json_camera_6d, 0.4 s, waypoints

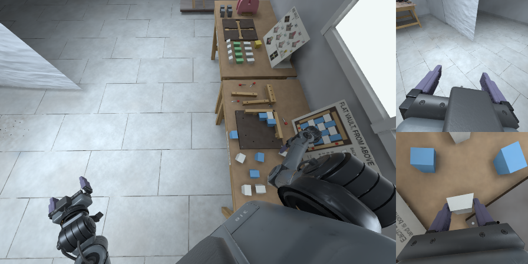R 589 139 880, -15 63 77, -90 -40 16, 53. L -508 230 522, -72 -35 60, 66 -62 43, 94. Base. Head -36 69. Camera 926, 0 -36 -93
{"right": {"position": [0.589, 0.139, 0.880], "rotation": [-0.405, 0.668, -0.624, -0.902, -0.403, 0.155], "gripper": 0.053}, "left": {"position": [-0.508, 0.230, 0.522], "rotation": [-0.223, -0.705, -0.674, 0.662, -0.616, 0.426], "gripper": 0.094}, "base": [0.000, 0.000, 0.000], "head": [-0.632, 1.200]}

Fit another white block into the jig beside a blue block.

{"right": {"position": [0.604, 0.148, 0.877], "rotation": [-0.428, 0.875, -0.227, -0.902, -0.400, 0.159], "gripper": 0.043}, "left": {"position": [-0.508, 0.231, 0.522], "rotation": [-0.231, -0.702, -0.674, 0.661, -0.622, 0.421], "gripper": 0.094}, "base": [0.000, 0.000, 0.000], "head": [-0.632, 1.200]}
